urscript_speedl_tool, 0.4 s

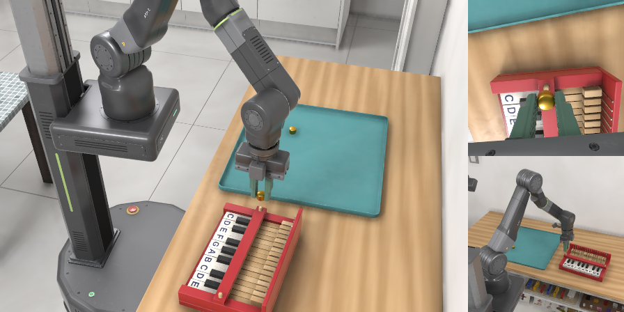R 57 854 916, 0 100 0, 94 0 -35, 20. Base. Camera 965, 0 63 78, 100 1 0

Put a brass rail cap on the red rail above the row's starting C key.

speedl(in_tool([0.000, 0.000, 0.014, 0.00, 0.00, 0.00]), a=5)
rq_move(255)
set_base([0.000, 0.000, 0.000])
